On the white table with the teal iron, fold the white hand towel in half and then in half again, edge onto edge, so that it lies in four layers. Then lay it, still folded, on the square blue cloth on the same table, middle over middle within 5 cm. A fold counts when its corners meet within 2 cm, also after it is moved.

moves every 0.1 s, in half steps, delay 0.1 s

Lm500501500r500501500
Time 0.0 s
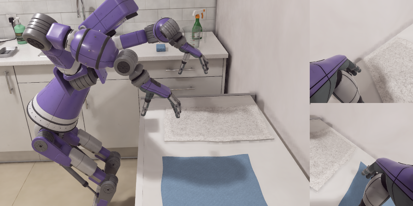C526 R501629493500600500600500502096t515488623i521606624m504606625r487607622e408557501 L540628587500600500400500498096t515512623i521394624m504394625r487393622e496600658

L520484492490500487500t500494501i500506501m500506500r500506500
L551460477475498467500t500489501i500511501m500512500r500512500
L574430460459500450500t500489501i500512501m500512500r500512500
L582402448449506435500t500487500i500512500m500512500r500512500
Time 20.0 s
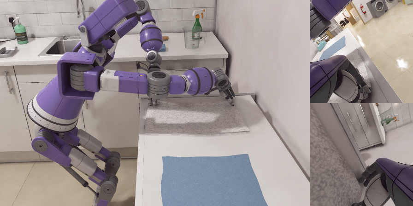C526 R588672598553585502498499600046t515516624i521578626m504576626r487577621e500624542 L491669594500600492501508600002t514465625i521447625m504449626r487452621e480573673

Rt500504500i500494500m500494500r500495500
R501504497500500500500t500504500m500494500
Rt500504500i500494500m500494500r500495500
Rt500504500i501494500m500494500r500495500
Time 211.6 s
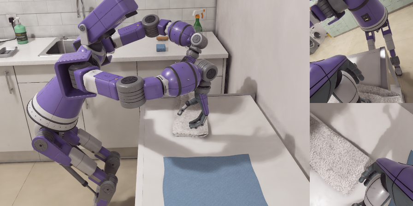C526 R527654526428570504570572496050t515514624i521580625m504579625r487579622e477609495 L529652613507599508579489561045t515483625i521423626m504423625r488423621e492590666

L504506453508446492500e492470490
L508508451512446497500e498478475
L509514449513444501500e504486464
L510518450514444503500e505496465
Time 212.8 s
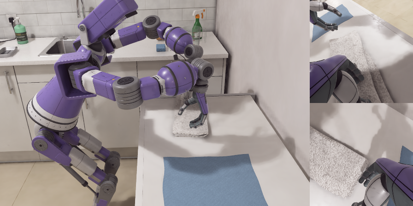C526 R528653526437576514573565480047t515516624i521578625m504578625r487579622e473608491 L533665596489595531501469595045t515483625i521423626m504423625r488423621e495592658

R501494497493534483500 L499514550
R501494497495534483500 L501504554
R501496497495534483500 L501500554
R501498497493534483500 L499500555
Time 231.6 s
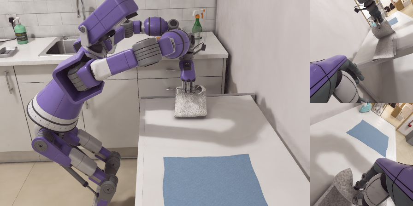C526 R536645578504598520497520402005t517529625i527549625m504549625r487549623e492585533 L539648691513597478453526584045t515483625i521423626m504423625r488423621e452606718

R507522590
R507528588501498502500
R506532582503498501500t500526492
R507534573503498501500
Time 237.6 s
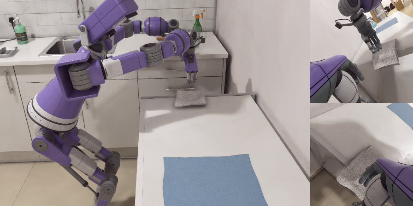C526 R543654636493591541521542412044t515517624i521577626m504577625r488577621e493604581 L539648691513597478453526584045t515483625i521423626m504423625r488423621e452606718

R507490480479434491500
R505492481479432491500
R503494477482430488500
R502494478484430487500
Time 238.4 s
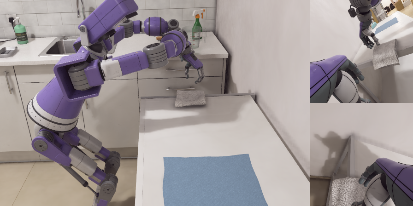C526 R544652625487599507593515465044t515517624i521577626m504577625r488577621e499601560 L539648691512597477453526584045t515483625i521423626m504423625r488423621e452606718

R498502475495428487500e505504418
R496504474497428488500e502506417
R495506474500428489500e499512416
R494510474501428493500e495518420
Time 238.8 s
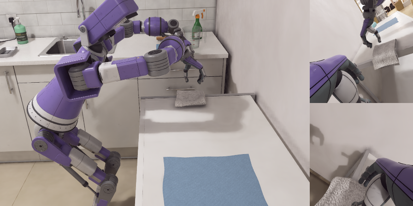C526 R544652620495600500599505516044t515517624i521577626m504577625r488577621e499603543 L539648691513597477453526584045t515483625i521423626m504423625r488423621e452606718

R492514475502428495500e491524421
R493510477504426494500e489528427
R491514478503428497500e488526440
R491514478503426497500
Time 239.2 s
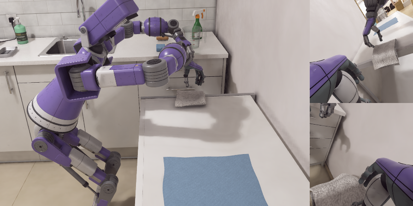C526 R542655615499600500578501562044t515517624i521577626m504577625r488577621e497608529 L539648691513597478453526584045t515483625i521423626m504423625r488423621e452607718

R492516480502426499500
R494522481501428502500
R494520485502426504500
R495520487502428504500
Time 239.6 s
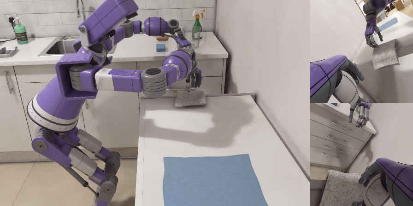C526 R541659611499600501538500593044t515517624i521577626m504577625r488577621e496615524 L539648691513597478453526584045t515483625i521423626m504423625r488423621e452606718

R494518490501434502500
R494518492501444502500
R495520493500466500500
R498522496500484500500
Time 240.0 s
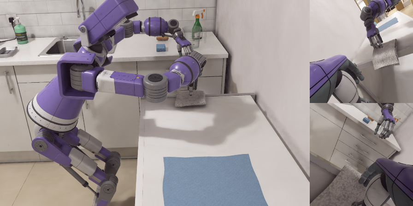C526 R539662609497600501500499600044t515517624i521577626m504577625r488577621e497621528 L539648691513597478453526584045t515483625i521423626m504423625r488423621e452606718

R498526496
R499526498e500506500
R499528498
R502524499
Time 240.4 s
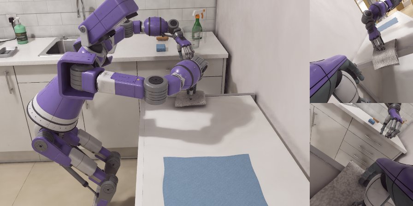C526 R539668609497600501498499600045t515517624i521577626m504577625r488577621e497623528 L539648691513597478453526584045t515483625i521423626m504423625r488423621e452606718

R500518500
hold
R500506500498500501500
Ri501501500
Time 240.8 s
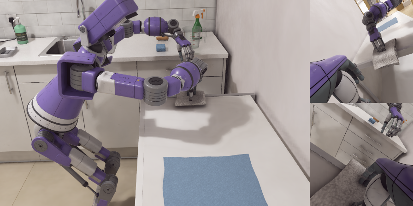C526 R539669609497600501498499600045t515517624i521576626m504577625r488577621e497624529 L539648691513597478453526584045t515483625i521423626m504423625r488423621e452606718

Rt500500501
Rm500500501
hold
R499508498
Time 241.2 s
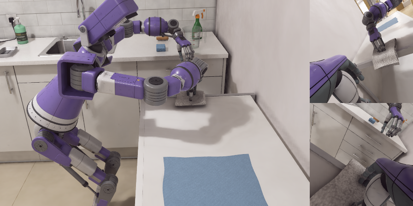C526 R539669609497600501498499600044t515517625i521576625m504577625r488577621e497624529 L539648691513597478453526584045t515483625i521423626m504423625r488423621e452606718

R500508494
R500508485t500499500
R502508478
R500508474m500499500
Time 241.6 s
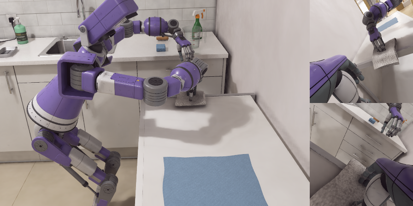C526 R539669607497600501498499600044t515519625i521578626m504578626r488577621e496625527 L539648691513597477453526584045t515483625i521423626m504423625r488423621e452606718

R501506471i500499499m500498499
R501506471t500497499
R500506474t499496499
R500506474m500498500
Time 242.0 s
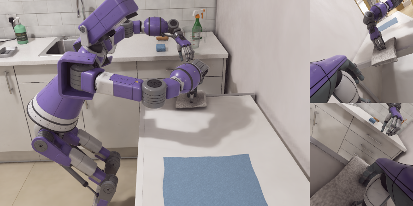C526 R539669602497600501498499600044t515518624i521577625m504578625r488577621e495625524 L539648691513597477453526584045t515483625i521423626m504423625r488423621e452606718

R502506473
R501504476m499498500
R501504482t500497501i499499501
R500506489
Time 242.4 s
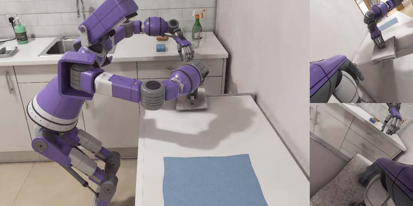C526 R540669598497600501498499600045t514517624i521577625m504577625r488577621e494625521 L539648691513597477453526584045t515483625i521423626m504423625r488423621e452606718

Rm500498500
Rt501497501
hold
R500506500
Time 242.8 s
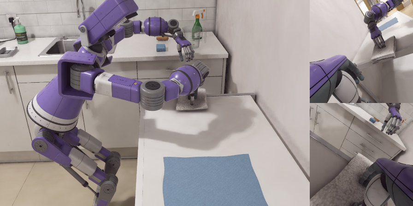C526 R540669598497600501498499600044t515517625i520576626m504576625r488577621e494625521 L539648691513597478453526584045t515483625i521423626m504423625r488423621e452606718

R500506506i501500500
R500506511
R500506515
R499502513i500503500m500502501e502492506
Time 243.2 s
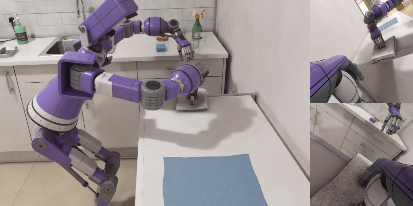C526 R540669599497600500498500600045t515514625i521574625m504574625r488577621e495625522 L539648691513597478453526584045t515483625i521423626m504423625r488423621e452606718

R498498510t501501500
R499484507i500504500m500503501
R499470507t501502500i500504501m500504501
R500468506t500501499e502494506
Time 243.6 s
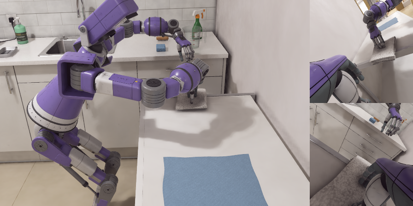C526 R539666601497600500498500600047t516515625i521577625m504576626r488577621e495623523 L539648691513597478453526584045t515483625i521423626m504423625r488423621e452606718

Rt500502499i500499500m500501500e500516506
Rt499501500e499532509
Rm500499499e498540510
R500496506497500497500t499496500i500504500m500504499r500505500e501532517
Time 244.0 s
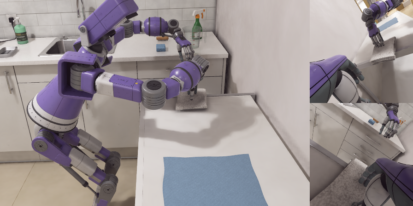C526 R540664601497600500498500600045t515517625i521577625m504577626r488577621e495628525 L539648691513597478453526584045t515483625i521423626m504423625r488423621e452606718

R498488522485498491500t500490500i500510500m500509500r500510500e509508533
R499478544473496483500t500487500i500513500m500513500r500513500
R500474563465494478500
R501478575459494474500
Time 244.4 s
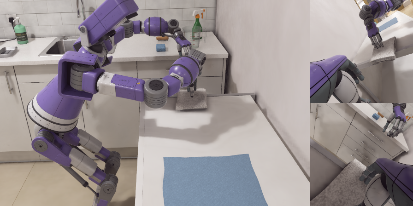C526 R540660608507599484497516599069t515505625i521589626m504589625r488589622e498625534 L539648691513597478453526584045t515483625i521423626m504423625r488423621e452606718

R502482582455494471500
R501488580455494471500
R498496572455490475500
R496504569456488477500
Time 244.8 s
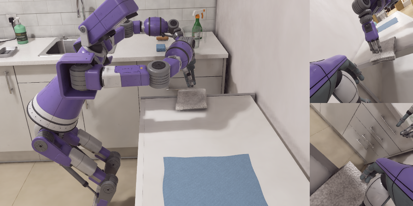C526 R541657623526586456498547588072t515503625i521590625m504590625r488591621e500614558 L539648691513597478453526584045t515483625i521423626m504423625r488423621e452606718

R496512569454486478500
R495518561457486479500
R495522545465488484500
R497528529476492489500
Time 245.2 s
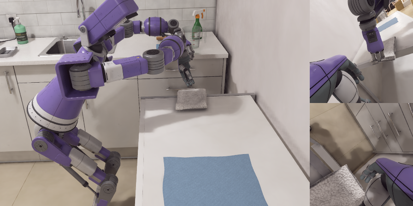C526 R540660634541565436498571570072t515503625i521590625m504591625r488591621e493612583 L539648691513597478453526584045t515483625i521423626m504423625r488423621e452606718

R499536513487496495500
R500542504495498498500
R500546496497500499500
R500546494498500501500
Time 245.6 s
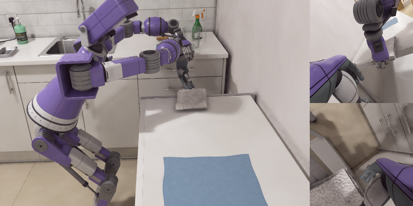C526 R540668636544559432499576565072t515503625i521590625m504591625r488591621e491616588 L539648691513597478453526584045t515483625i521423626m504423625r488423621e452606718

R500542496498500501500
R500534496498500501500
R499520498
hold
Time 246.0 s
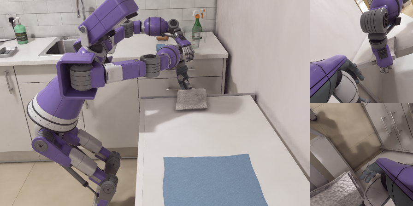C526 R540674635543558431499577564072t515503625i521590625m504591625r488591621e491620588 L539648691513597478453526584045t515483625i521423626m504423625r488423621e452606718

hold
R504504490500512500500
R505508476501524502500
R505508465501520502500
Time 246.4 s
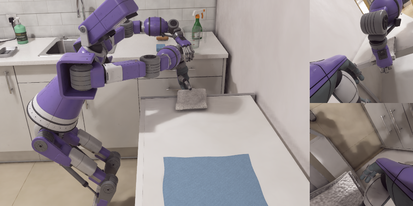C526 R541675633537559428504576564072t515503625i521590625m504591625r488591621e491621588 L539648691513597478453526584045t515483625i521423626m504423625r488423621e452606718

R503502460t500502500i500497500m500497500r500497500
R502498462i500498500m500499500r500494500
R499498472t500508500i500495500m500497500
R500496485t500503500m500496500r500497500
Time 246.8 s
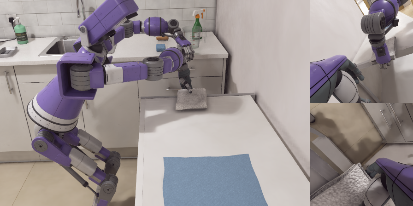C526 R541675625535559427506576564067t515505625i521588625m504589625r488586621e495621580 L539648691513597478453526584045t515483625i521423626m504423625r488423621e452606718

R499494492t500504500i500495500m500495500r500497500
R499494498t500503500m500495500
R498494501t500505500i500497500m500499500r500495500
R500494504t501513499i500493500m500497500r500495500
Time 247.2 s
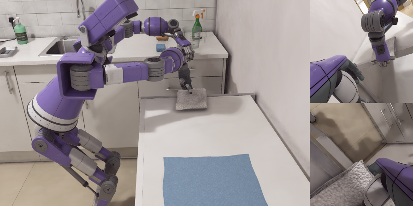C526 R541674624535559427506576564057t515511625i521583625m504583625r488583621e495620579 L539648691513597478453526584045t515483625i521423626m504423625r488423621e452606718

R500494504t501520497i500488499m500495499r500495500
R500496504t501520497i500488499m500493499r500495500
R500496504t501517497i500488498m500491499r500493500
R500496504t501513497i500491498m500491499r500492500
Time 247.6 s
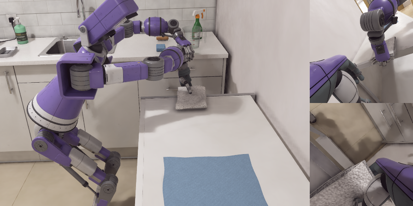C526 R541673625535559427506576564030t516528623i521570624m504577624r488576622e495620580 L539648691513597478453526584045t515483625i521423626m504423625r488423621e452606718

R500496504504500500500t501512498i500492499m500492500r500492500
R500496504t500508498i500495500r500493500
R499498503506500500500t500503500i500498501r500494500
R499498503506500500500t500499501i500500501m500498501r500494500
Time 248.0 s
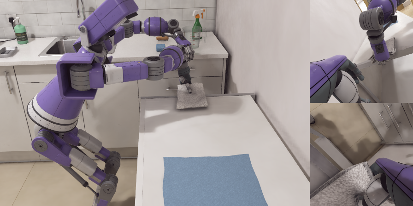C526 R541672626535561429506575566019t516532622i521563624m504569624r488568622e495619579 L539648691513597478453526584045t515483625i521423626m504423625r488423621e452606718

R501498502510500498500t500501500r500495500
R501496502513500499500t500504500i500498500m500497500r500496500
R502496499514500498500t500507498i500496499m500497499r500496499
R499494498519500499500t500508498i500496499m500497499
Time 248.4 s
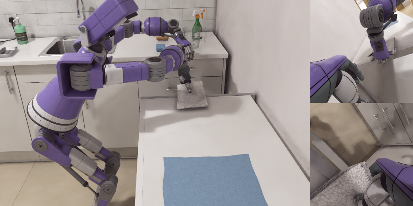C526 R541672626536566434507569572019t516531623i521563625m504566625r488564622e497619574 L539648691513597478453526584045t515483625i521423626m504423625r488423621e452606718

R499492498522500500500t500509498i500495499m500497500r500497499
R501492497522500500500t500509498
R501494497519500499500t501510498i500495499m500497500r500497500
R499496498514500498500t501512496i500493498m500497499r500496500
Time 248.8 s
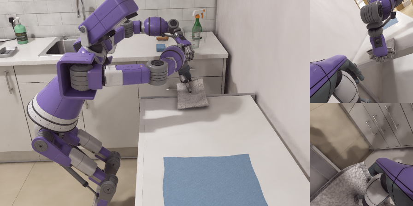C526 R541670626536574444507558581014t516533623i521561624m504563624r487563622e499620565 L539648691513597477453526584045t515483625i521423626m504423625r488423621e452606718

R499498498508500499500t501513496i499492498m500496499
R500500500504500500500t501514495
Rt501515495i499492498m500497499
Rt502517494m500497499r500497499
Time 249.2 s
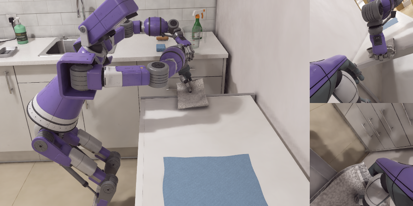C526 R540670626536577447507554584011t515534623i520559624m504561624r487561622e499621563 L539648691513597478453526584045t515483625i521423626m504423625r488423621e452606718

Ri500492497
Ri500492497r500496499
hold
hold
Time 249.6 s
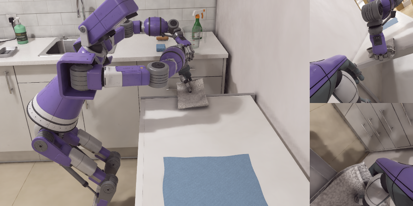C526 R540670626536577447507554584011t515534623i521559624m504560624r487560622e499621563 L539648691513597478453526584045t515483625i521423626m504423625r488423621e452606718

Rm500497499
hold
hold
Ri500492497
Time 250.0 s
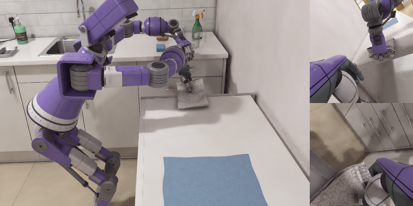C526 R540670626536577447507554584010t515534623i521559624m504560624r487560622e499621563 L539648691513597478453526584045t515483625i521423626m504423625r488423621e452606718

R500492500
R500476496
R501462491t502517494e503470492
R499454487e503458486
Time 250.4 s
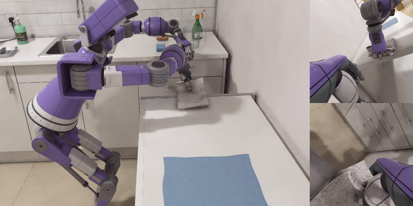C526 R540666625536577447507554584009t516535623i521558624m504559623r487559622e500618562 L539648691513597478453526584045t515483625i521423626m504423625r488423621e452606718

R498448486506500500500e503458477
R498442479513500499500
R499444477516500498500
R499450477514500498500
